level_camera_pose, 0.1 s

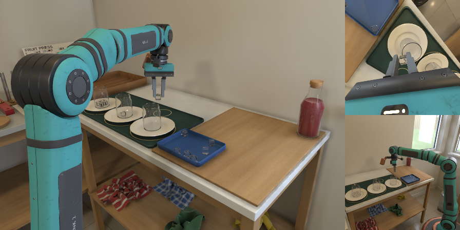R -69 336 993, -7 99 -10, -98 -9 -17, 21. Camera 500, -2 40 92, 100 4 0
R483584498493599490402491483021

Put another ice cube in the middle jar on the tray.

R469582510491599492408489463018
